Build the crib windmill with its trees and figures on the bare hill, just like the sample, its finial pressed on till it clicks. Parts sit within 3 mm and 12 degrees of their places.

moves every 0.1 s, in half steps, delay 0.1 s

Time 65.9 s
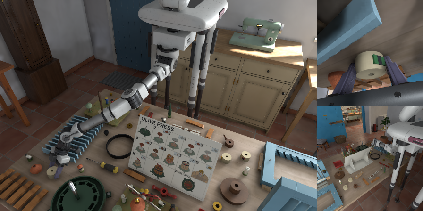C540 R369737397461582458573500431055e469661460

R498470500
R498436500
R498398502500498500500
R499380510500494500500
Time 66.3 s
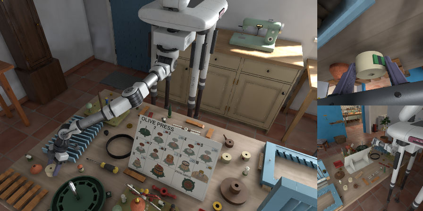C540 R369726398461582458573500432055e471654458

R498370518500488500500
R496372528500482500500
R492380549500468500500
R490394567500456500500
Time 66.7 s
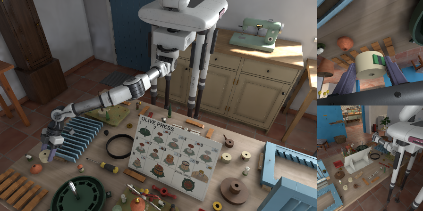C540 R368701403467582453582500443055e472638458

R487420583500446498500
R490448587502444498500
R491476575502452498500
R495492553500464500500
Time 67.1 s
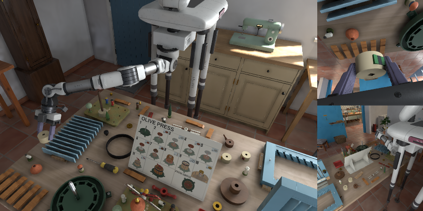C540 R366688419486582445597500475055e463628466

R496500526500480500500
R499500510
hold
hold
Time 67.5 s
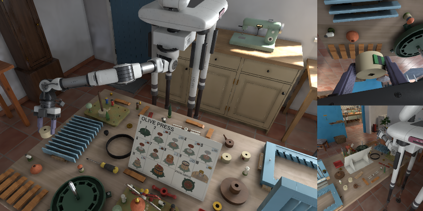C540 R365688423490582444599500484055e460628469

hold
B497500500
B490502500
B478504500
B466507500
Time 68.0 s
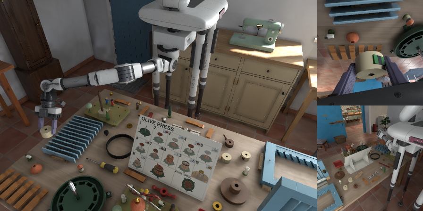C540 R367689426491582444599500484055e462628472

B455509500
B446511500
B439512500
B434512500
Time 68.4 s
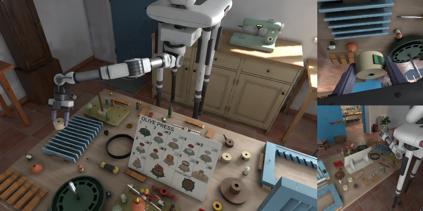C540 R380688442490582444599500484055e475628488

B432513500
B431513500
B433513500
B437512500
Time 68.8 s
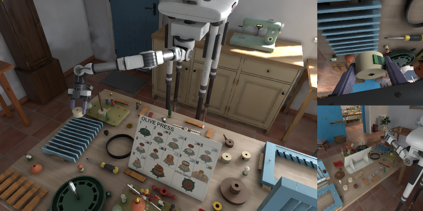C540 R398688465490582444599500484055e492628511

B443511500
B451510500
B460508500
B471506500
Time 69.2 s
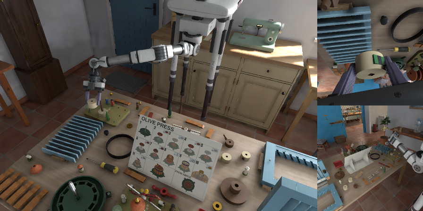C540 R411688482490582443599500484055e505628528

B483503500
hold
hold
hold
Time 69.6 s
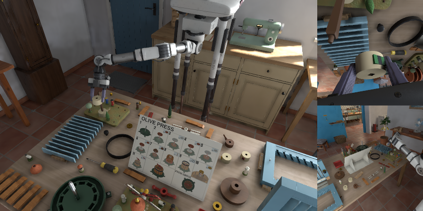C540 R413688485490582444599500484055e508628531

hold
hold
hold
hold
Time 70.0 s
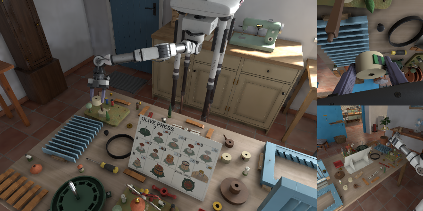C540 R413688485490582444599500484055e508628531

hold
hold
R499478506500496500500
R497458516500490500500
R496448543500474500500
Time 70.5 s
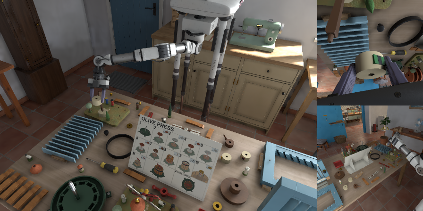C540 R413686486491582444599500485055e507627533

R496460565500460498500
R493478581500450498500
R491492581500450498500
R494498567498458498500
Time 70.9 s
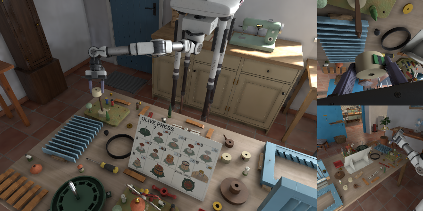C540 R412679499508582444599500514055e496627544

R496500547500470498500
R498500524500484500500
hold
hold
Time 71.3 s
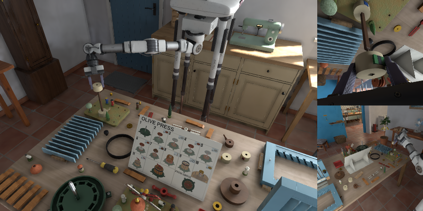C540 R411679508518582446595500531055e490629551

hold
hold
R500512500498498502500
R500524500496496502500
R500530500
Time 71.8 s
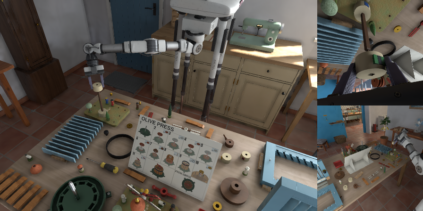C540 R411680507518582445595501532055e490630550

R498526502
R500522502
R500520500
R500514500
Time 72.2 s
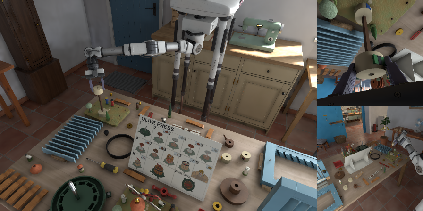C540 R411685508518581444594502533055e490632550

R500506500
hold
hold
hold
R500528500
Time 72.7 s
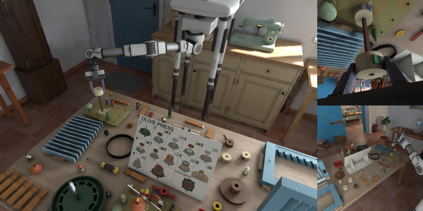C540 R411687507518581445594502533055e490633550

R500560500
R500586498
R502590498
R502594498
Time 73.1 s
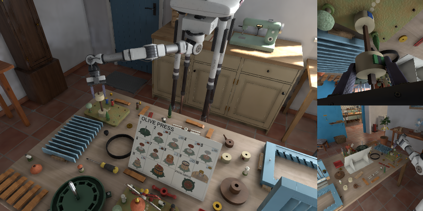C540 R411702507518581445594501533055e489640549

R502594498
R502588498
R502574498
R502554498
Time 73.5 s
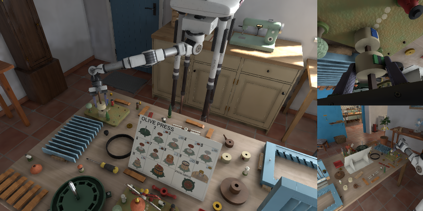C540 R411719507518581445595502532055e488650551

R502536498
R502516498
hold
hold
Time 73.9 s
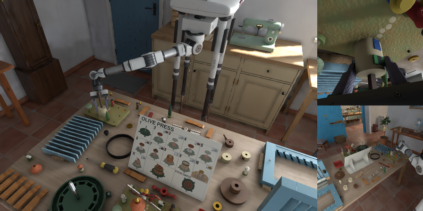C540 R411724507517581444595502532055e487653552

R502502498500500500510
hold
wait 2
R502500498
hold
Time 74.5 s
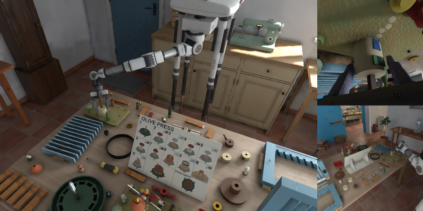C540 R411724507518581445595502532065e487653551

hold
hold
R497480508
R494458519
R492442523
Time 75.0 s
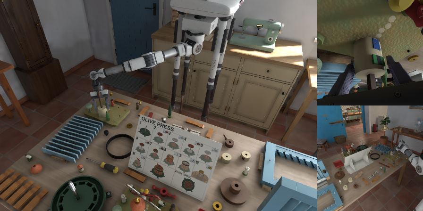C540 R411722508518581444595502532065e487650551

R492438523500500500474
R494426521
R495414516
R497416506
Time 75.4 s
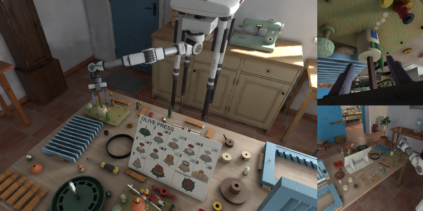C540 R409708512517581444595502532063e488642551

R501432494502498500500
R511456463508496501500
R520472434514494505500
R523488424517494507500
